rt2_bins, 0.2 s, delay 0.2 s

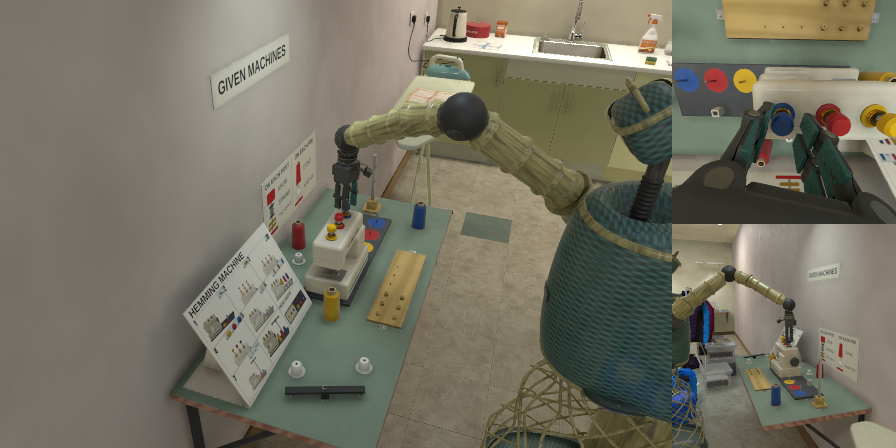R 809 -368 1019, 1 0 -100, 38 92 1, 37. Base. Camera 515 1190 1933, 17 -83 -54, -98 -22 2

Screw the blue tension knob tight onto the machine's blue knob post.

0 128 128 127 128 128 183 170 128 128 128
